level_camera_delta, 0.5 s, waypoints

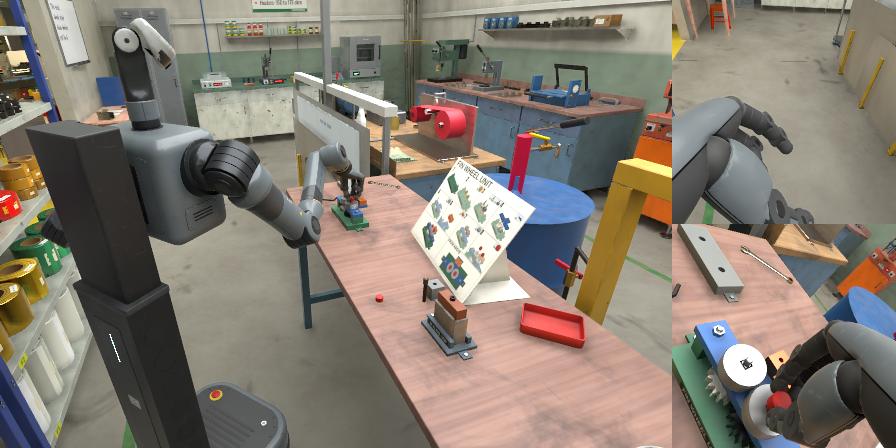R 40 562 1364, 0 100 2, 67 -2 74, 12, tips 16 34 123, 25 63 124, 6 62 124, -14 43 56. L -713 549 1493, 58 78 23, 47 -9 -88, 36, tips 17 -10 123, 27 -82 125, 6 -44 75, -13 -40 66. Base. Camera 1485, -1 44 90, 100 3 0

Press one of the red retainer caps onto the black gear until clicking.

R501507499500500500488t503522492i499487495m500489495r500500500 L500500500500500500499t500500500i500499500m500500500r500500500 B500500500
